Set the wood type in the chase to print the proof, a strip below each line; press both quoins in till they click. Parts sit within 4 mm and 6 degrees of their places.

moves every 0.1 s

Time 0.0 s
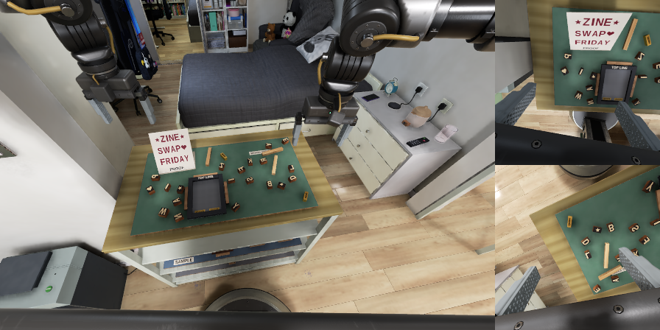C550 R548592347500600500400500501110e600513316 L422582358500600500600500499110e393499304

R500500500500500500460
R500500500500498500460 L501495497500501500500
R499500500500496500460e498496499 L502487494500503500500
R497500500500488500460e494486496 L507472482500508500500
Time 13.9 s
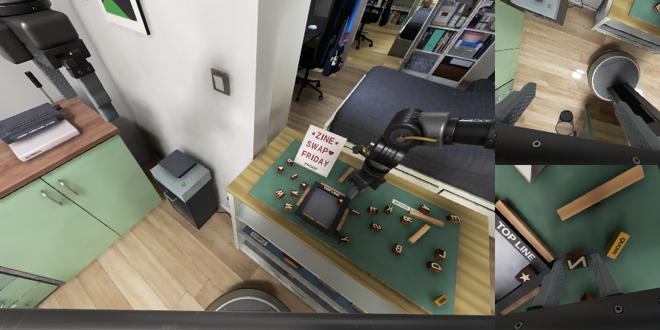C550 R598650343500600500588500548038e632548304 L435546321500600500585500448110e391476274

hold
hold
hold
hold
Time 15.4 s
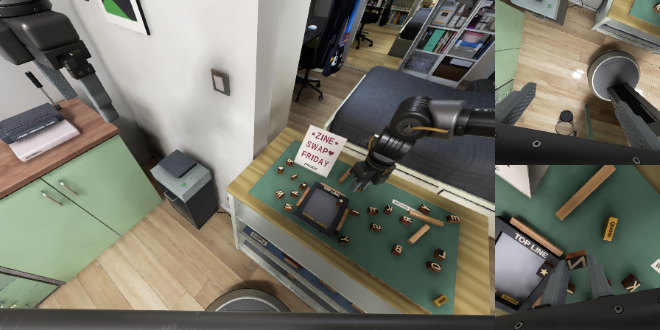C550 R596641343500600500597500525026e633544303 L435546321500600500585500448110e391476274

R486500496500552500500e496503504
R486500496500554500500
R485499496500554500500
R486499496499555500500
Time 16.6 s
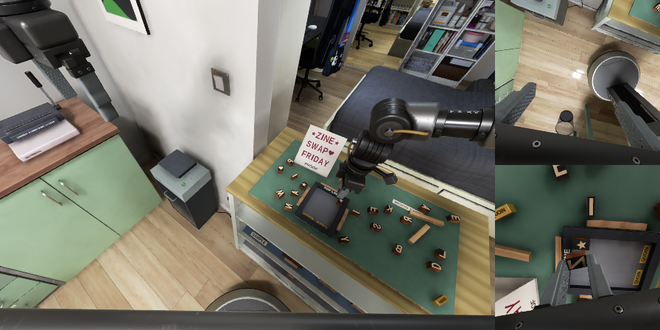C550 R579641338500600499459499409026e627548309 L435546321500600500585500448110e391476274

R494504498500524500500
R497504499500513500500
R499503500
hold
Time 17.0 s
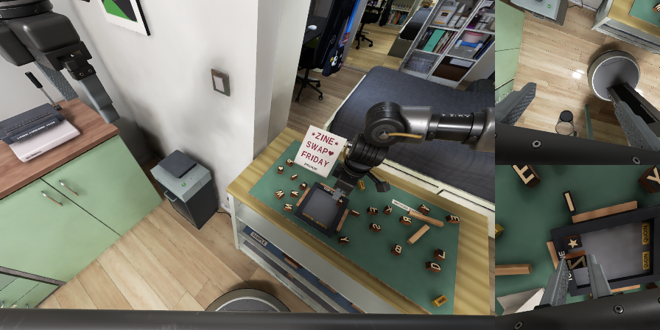C550 R578643337500600500440500420026e626550309 L435547321500600500585500448110e391476274

R500500500
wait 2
R500503500
R500506500500501500500
R500510500
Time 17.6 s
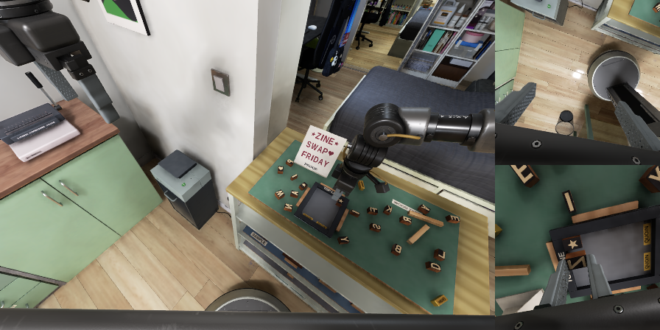C550 R578644337500600500440500420026e626551310 L435547321500600500585500448110e391476274

R500512501
R500513500
R501510500
R502506500
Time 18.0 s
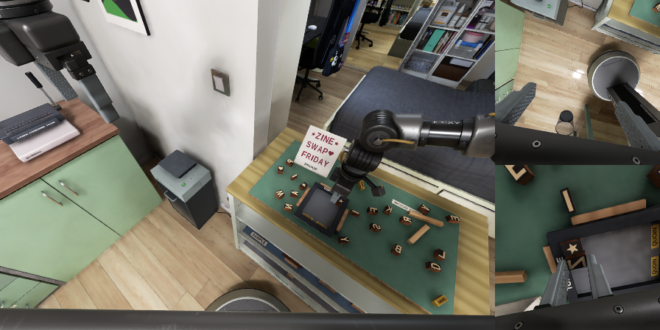C550 R578648338500600500439499421026e625554310 L435547321500600500585500448110e391476274

R503503500
R503501499
hold
hold
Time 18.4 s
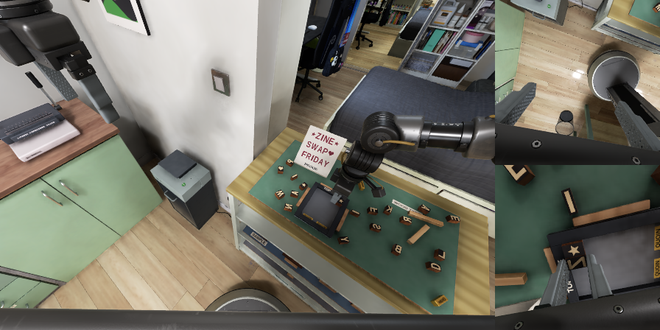C550 R578649338499600500439500421026e626555309 L435547321500600500585500448110e391476274

R501500499500500500510
R501500499500500500505
hold
hold
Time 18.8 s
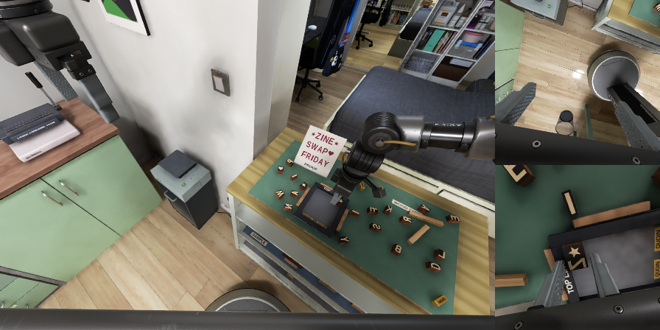C550 R579650338499600500439499421036e626555309 L435547321500600500585500448110e391476274

hold
hold
R500498500
R501495500
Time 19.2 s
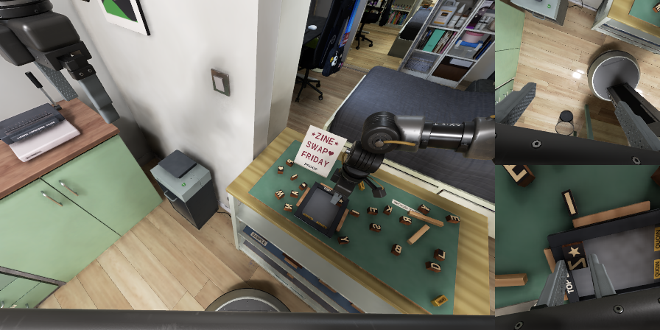C550 R579649337499600500439499421031e626555309 L435547321500600500585500448110e391476274

R501490499500496500500
R502485498500491500500
R505484496500482500507
R509487493500471500500e509486493
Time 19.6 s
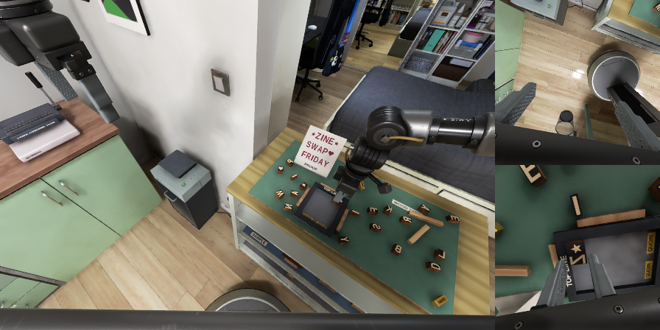C550 R579645337499600500446500416031e628551308 L435547321500600500585500448110e391476274

R513492489500460500500
R515496488500453500500
R515498487500449500500
R515500487500448500500
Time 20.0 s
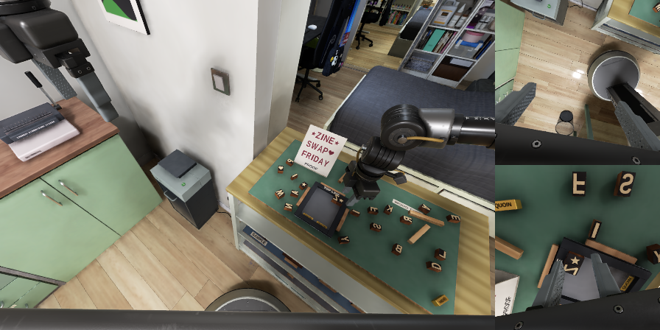C550 R584642333499600500498500400038e632547304 L435546321500600500585500448110e391475274

R515500487501448500500e512494487
R515501487501448500500
R514503489500453500500
R511506491500462500500
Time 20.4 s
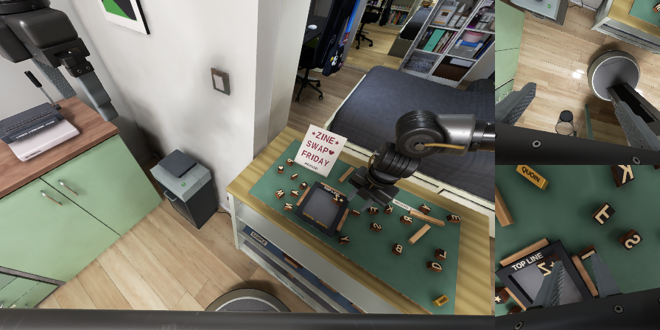C550 R591642328499600500569501427038e637546299 L435546321500600500585500448110e391475274

R508508493500473500500
R504507496500484500500
R502505498500493500500
hold
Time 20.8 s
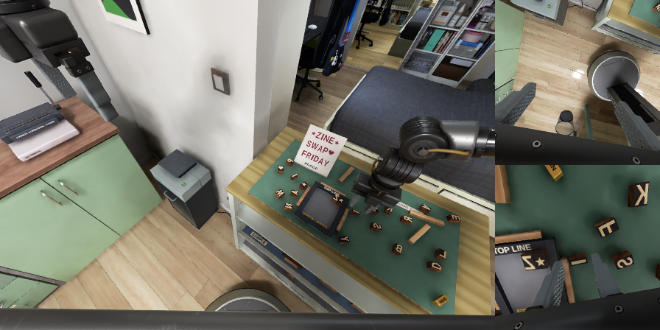C550 R593644326499600500586501448038e639547297 L435546321500600500585500448110e391475274

hold
hold
R500503500
R500506500
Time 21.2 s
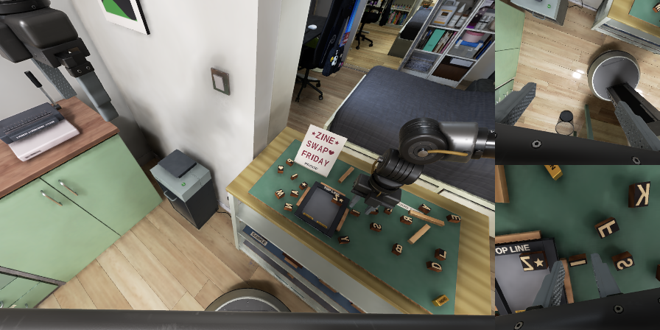C550 R593645326499600500586501448038e639548297 L435546321500600500585500448110e391475274

R500510500
R500511500
R500509500
R500506500
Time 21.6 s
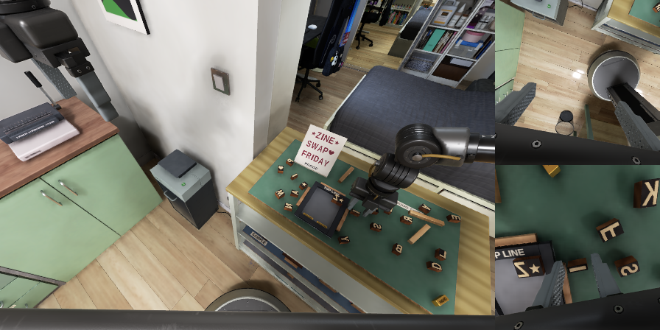C550 R593649325499600500585501448038e638550297 L435546321500600500585500448110e391475274

hold
hold
hold
R500500500500500500476
hold
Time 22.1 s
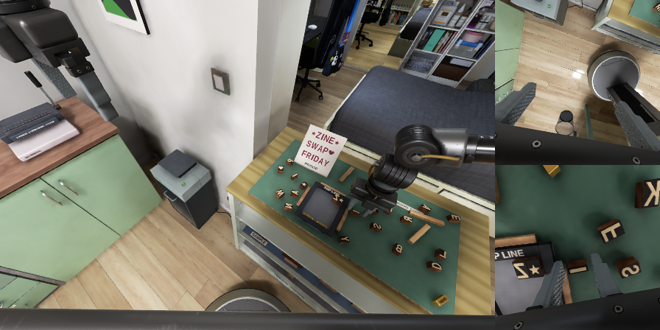C550 R593650326499600500585501448038e638551297 L435546321500600500585500448110e391475274

hold
hold
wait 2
R500496500
R500491500
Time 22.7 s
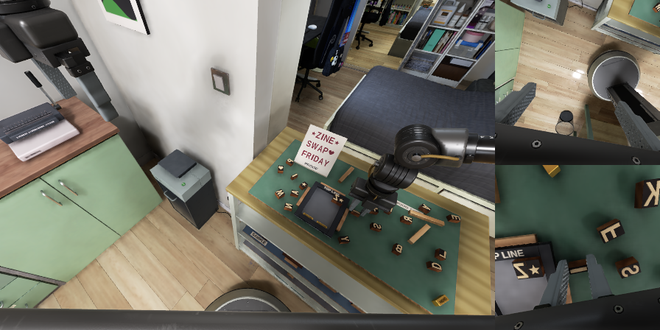C550 R593649326499600500585501448026e638550297 L435546321500600500585500448110e391475274

R499484501500499500500
R498481501500496499500e500484501
R495481503500489500500
R491485507500479500500
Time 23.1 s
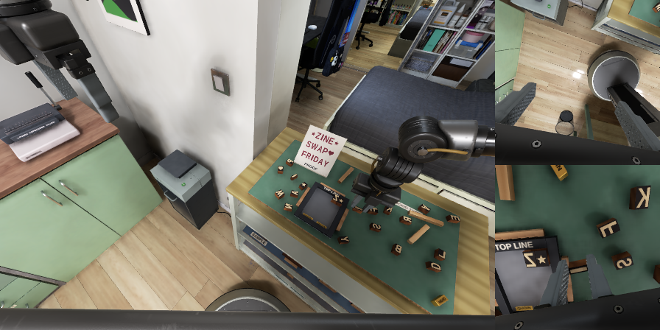C550 R592643326499600500589501454026e638546298 L435547321500600500585500448110e391476274

R485491512500467500500
R480496515500457500500
R478499517500452500500
R477500518500450500500e477495521
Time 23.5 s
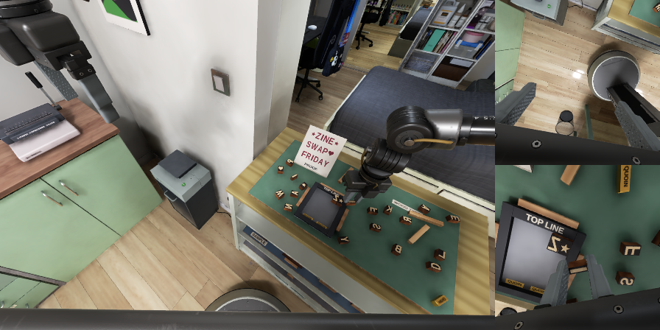C550 R586641331499600500600501497026e632544304 L435547321500600500585500448110e391476274

R477500518500449500500e475493521
R478500517501450500500e476492519
R481501514501457500500e481496515
R485504511501467500500e484499512
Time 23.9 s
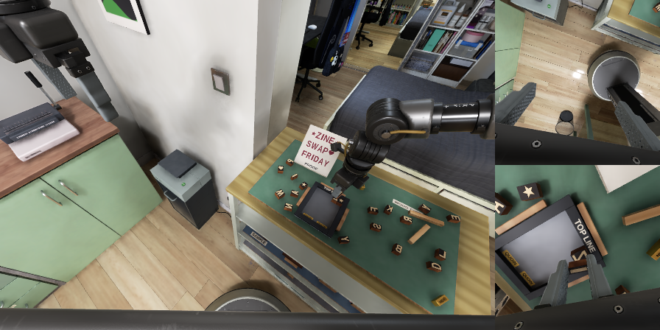C550 R577641338500600500575500566026e623541311 L435546321500600500585500448110e391475274

R491505507500480501500e490502507
R495504504500489501500e496502503
R499502501500496500500
hold
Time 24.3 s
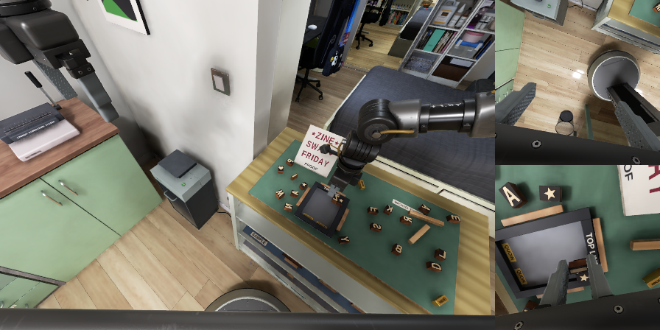C550 R574642340499600500561501579026e620542313 L435546321500600500585500448110e391475274

hold
hold
R500504500498500498500
R500507500497500496500
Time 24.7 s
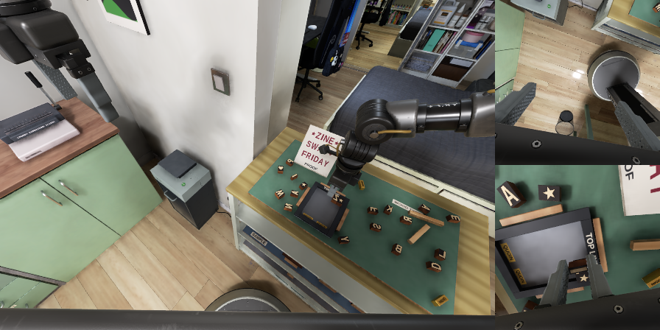C550 R574643340501600499561501579026e619542314 L435546321500600500585500448110e391475274

R500512500497500496500
R500513500
R500513500
R501510500
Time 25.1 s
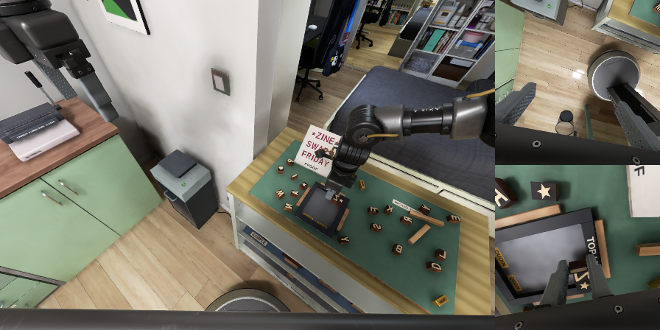C550 R574648340504600497561500579026e615545316 L435546321500600500585500448110e391475274

R503506500
R503503500
R502500500
hold
hold
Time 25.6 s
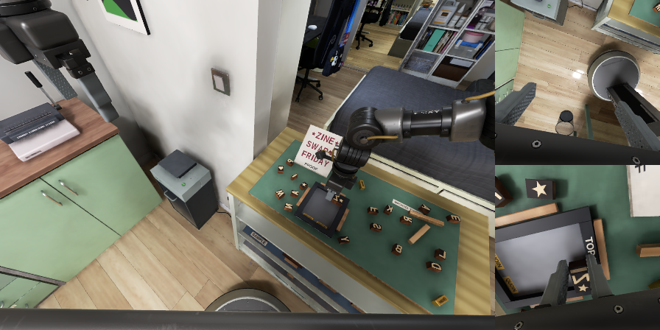C550 R575649340504600497561500579026e616546316 L435546321500600500585500448110e391475274

hold
R501500500500500500510
R501500500500500500505
hold
hold
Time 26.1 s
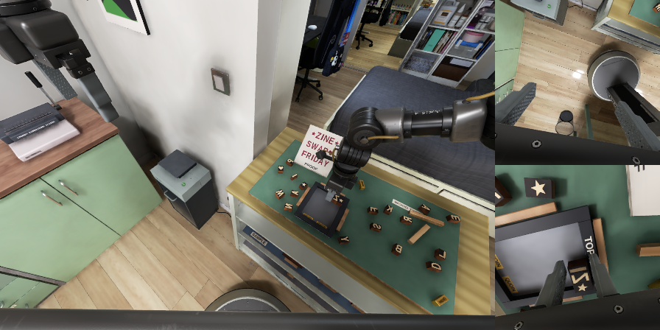C550 R575649340503600497561500579031e616547316 L435546321500600500585500448110e391475274

hold
hold
R499497500
R499493499
R494487498500505500500
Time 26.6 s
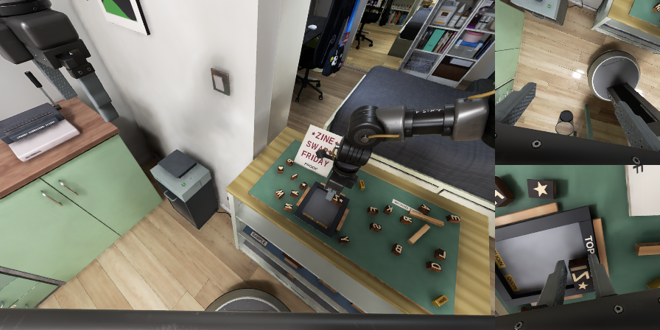C550 R575648340503600497561500579031e616546316 L435546321500600500585500448110e391475274

R486481496501514500500
R471479493501526500507
R456483489502539500500
R445491485502549500500e468502517
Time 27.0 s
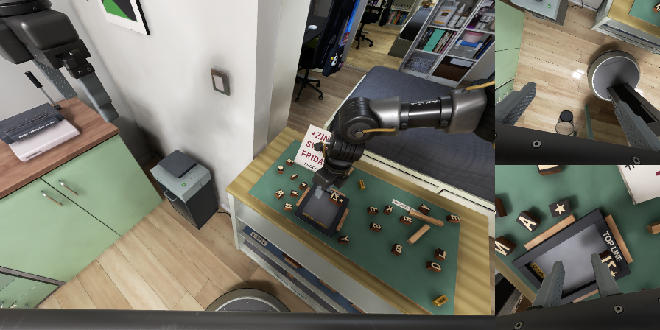C550 R565641338502600498583499556038e612543318 L435546321500600500585500448110e391476274

R439497484502556500500e460506520
R442503485502553501500e459511518
R450508487502546501500e464515516
R464512489501534501500e472517511
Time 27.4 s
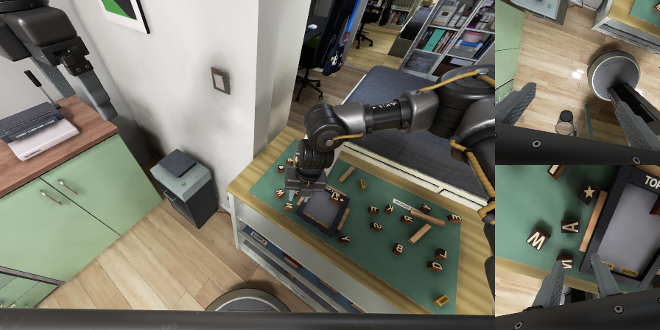C550 R541642331501600500599499484038e597547325 L435546321500600500585500448110e392476274

R478510494500521501500e481510506
R491509497500510501500e493508502
hold
hold
